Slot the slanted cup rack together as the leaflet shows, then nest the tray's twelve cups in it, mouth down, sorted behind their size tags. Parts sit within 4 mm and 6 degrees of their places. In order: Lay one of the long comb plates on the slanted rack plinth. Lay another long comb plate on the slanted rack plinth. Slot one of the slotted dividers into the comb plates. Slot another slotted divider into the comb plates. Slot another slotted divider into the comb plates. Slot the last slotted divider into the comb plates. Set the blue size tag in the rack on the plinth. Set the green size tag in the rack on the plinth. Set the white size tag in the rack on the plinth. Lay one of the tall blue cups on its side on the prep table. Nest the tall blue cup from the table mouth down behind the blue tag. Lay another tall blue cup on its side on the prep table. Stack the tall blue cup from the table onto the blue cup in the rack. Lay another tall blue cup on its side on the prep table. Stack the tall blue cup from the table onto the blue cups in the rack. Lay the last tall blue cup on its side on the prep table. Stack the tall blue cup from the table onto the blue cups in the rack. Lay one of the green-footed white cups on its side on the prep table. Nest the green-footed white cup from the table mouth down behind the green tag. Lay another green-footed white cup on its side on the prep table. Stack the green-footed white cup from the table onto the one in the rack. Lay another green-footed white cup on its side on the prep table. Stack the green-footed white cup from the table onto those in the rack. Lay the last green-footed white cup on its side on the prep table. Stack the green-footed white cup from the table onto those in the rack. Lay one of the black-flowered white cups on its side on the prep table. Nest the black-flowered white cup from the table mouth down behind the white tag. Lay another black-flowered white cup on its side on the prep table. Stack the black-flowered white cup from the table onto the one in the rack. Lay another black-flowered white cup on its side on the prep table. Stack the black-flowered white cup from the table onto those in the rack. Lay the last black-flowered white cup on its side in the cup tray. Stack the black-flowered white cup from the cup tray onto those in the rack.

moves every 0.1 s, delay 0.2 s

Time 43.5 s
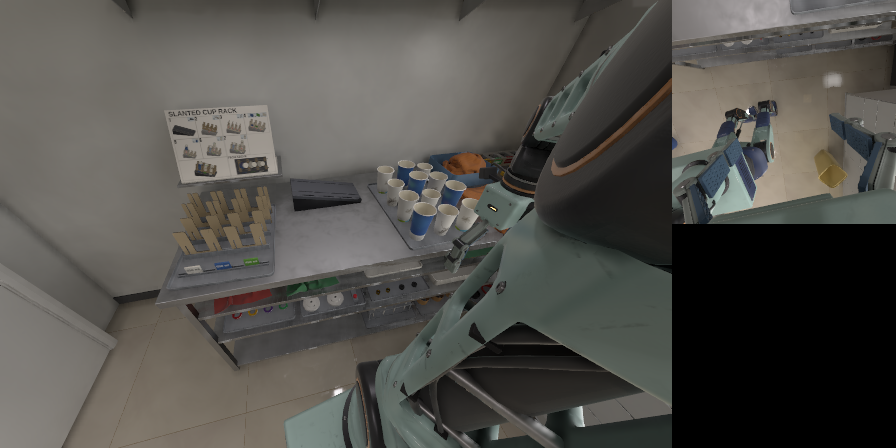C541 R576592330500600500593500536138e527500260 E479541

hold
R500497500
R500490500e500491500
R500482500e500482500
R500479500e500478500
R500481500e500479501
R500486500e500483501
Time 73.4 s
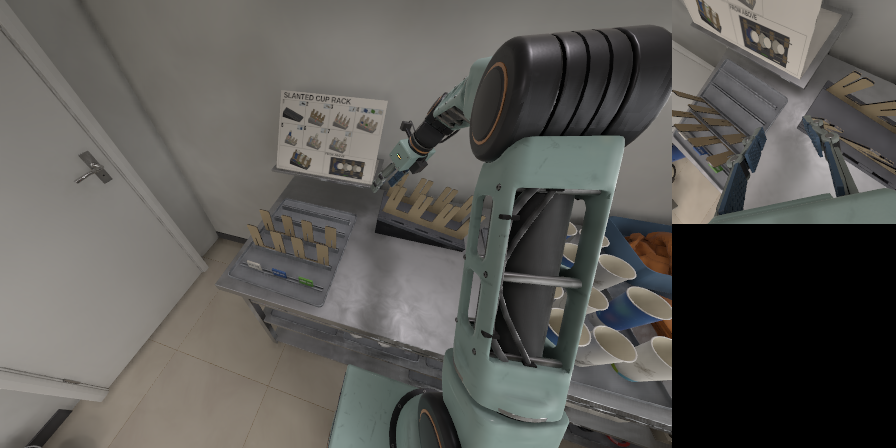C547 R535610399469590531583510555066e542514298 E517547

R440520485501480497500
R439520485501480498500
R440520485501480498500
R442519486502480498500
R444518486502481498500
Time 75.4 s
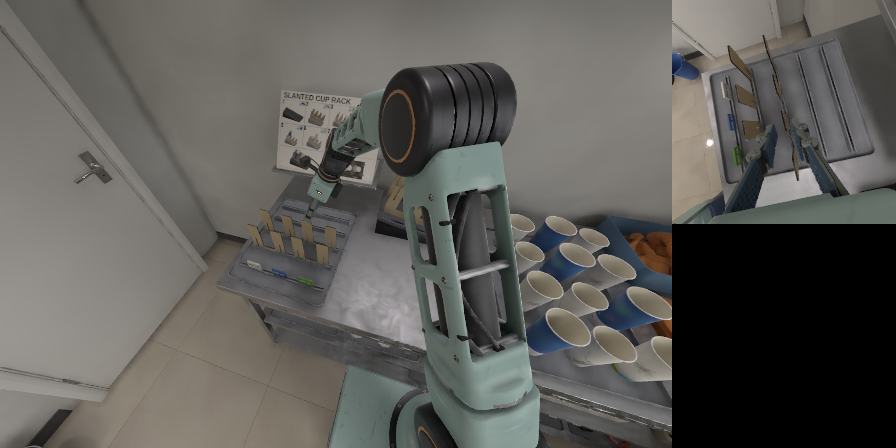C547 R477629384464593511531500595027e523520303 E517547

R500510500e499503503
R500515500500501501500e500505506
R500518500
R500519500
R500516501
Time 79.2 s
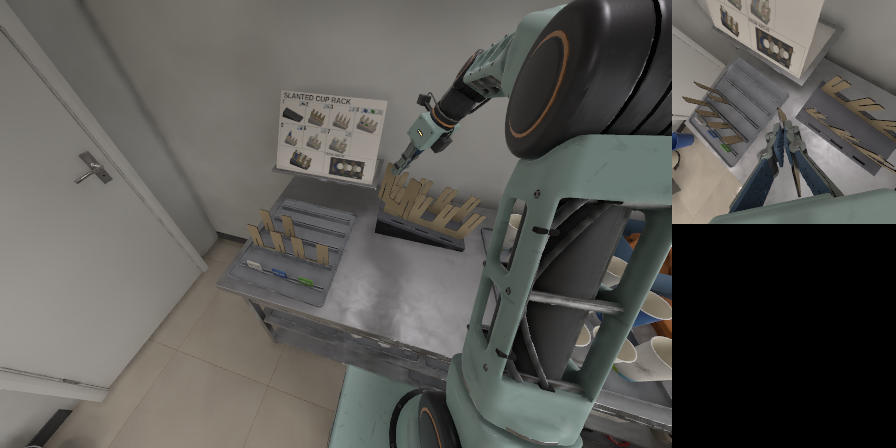C547 R547589393470590530583510554003e543509290 E517547

R560490507499517502500
R560501507499517502500e515512515
R561508507499517501500
R562512508499517501500
R562513508500517502500
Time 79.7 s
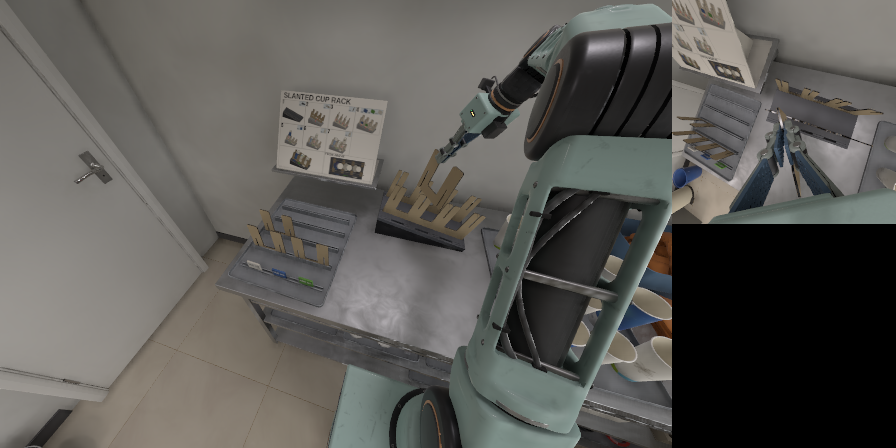C547 R579583397476590536595515526003e552513295 E517547

R562513507500517502500
R562512507499517501500
R563513507499517501500
R561513508500517502500
R555514507500516502500
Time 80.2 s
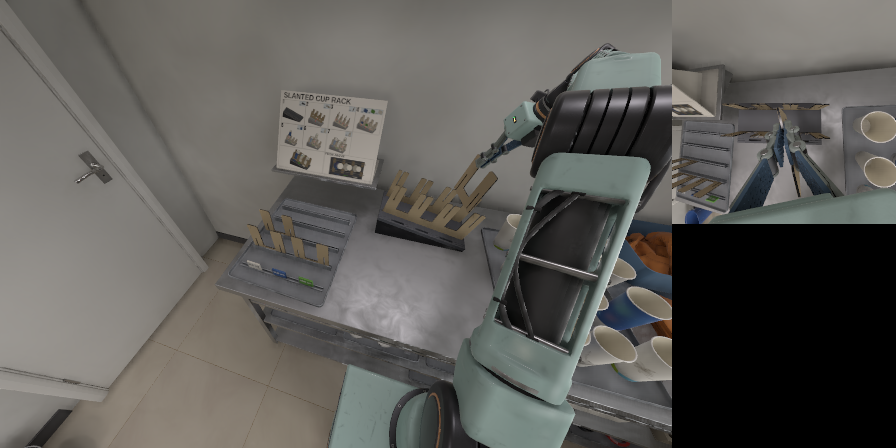C547 R613590401485591540598519495003e566525305 E517547

R545515505500513501500
R529515504500509500500
R514512503
R504507502
hold
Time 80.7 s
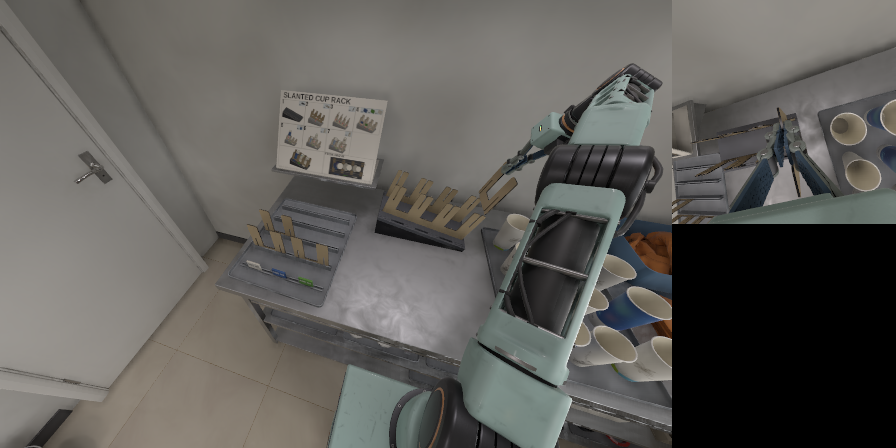C547 R637598404491591541594522473003e582542311 E517547

hold
R500499499500501500500
hold
R500500500
hold
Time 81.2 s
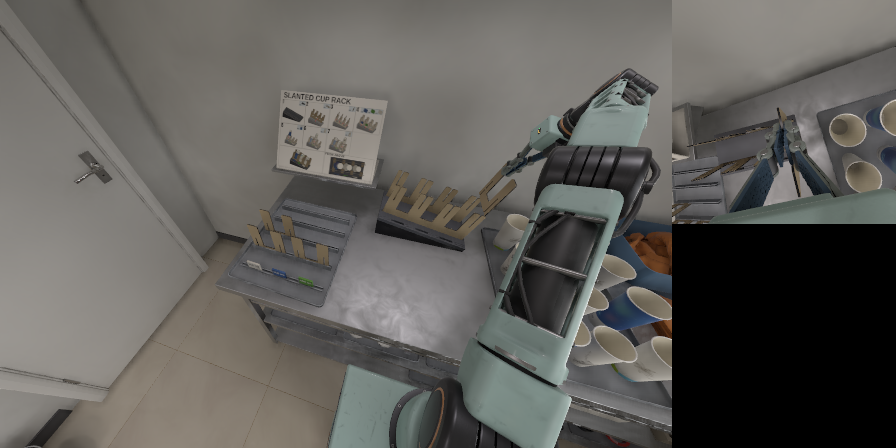C547 R637599404492591542594521472003e583543311 E517547

R499502500
R499504500
R498507500
R498510500
R497512501
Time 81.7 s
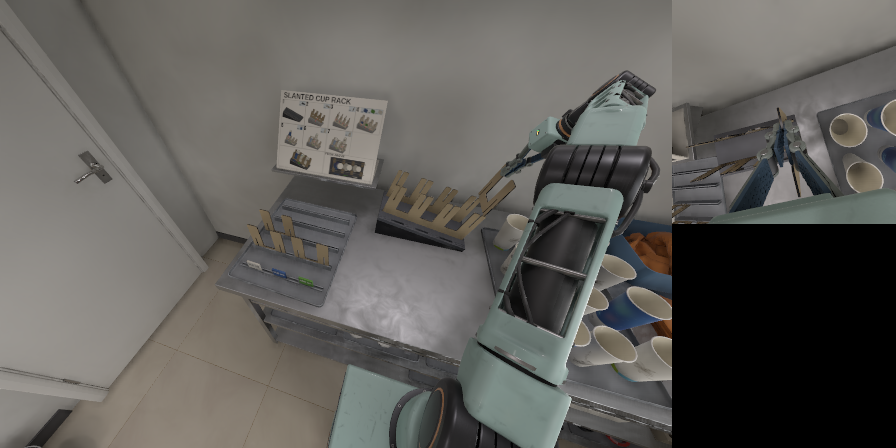C547 R637600405492591542594521472003e582543311 E517547

R497516501
R496521501
R495524501e492499504
R494526502e492501505
R494526502e495502504
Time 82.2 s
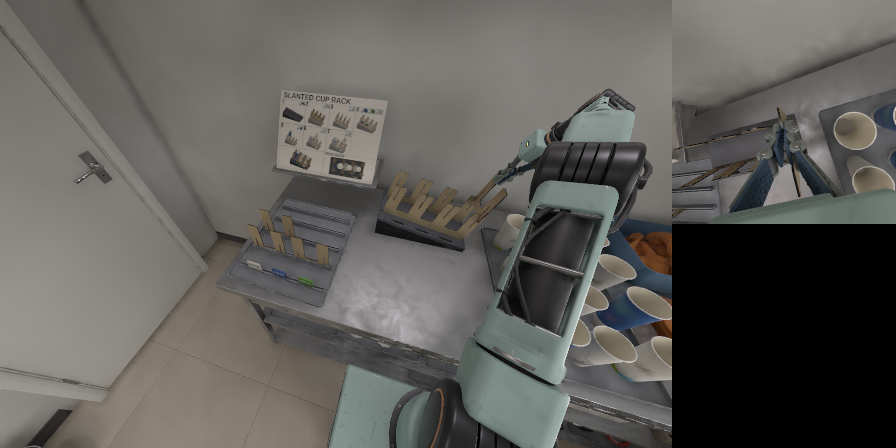C547 R635609405492590542594521472003e580542312 E517547

R494527502e496503504
R495527501e497503504
R495527501e498505504
R494525502e498505504
R495522501e498505504
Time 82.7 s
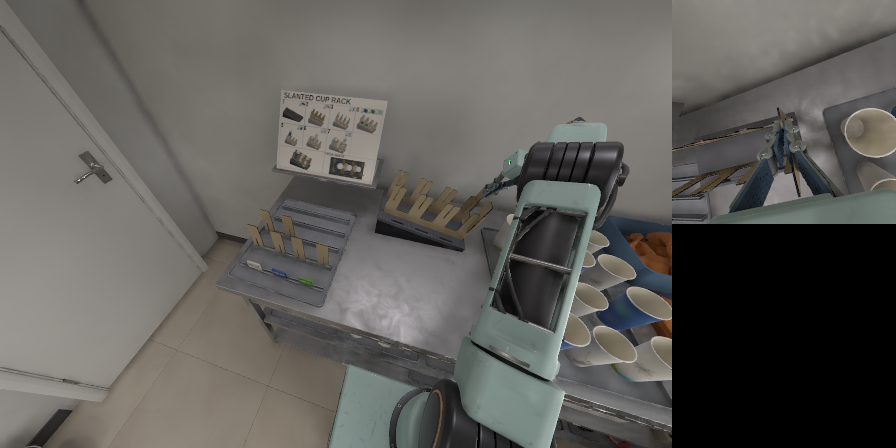C547 R632624406492591542594521472003e578543314 E517547

R496518501e499504504
R497515501e500504503
R497510501e500503502
R498506500e500502501
R499503500e500501500
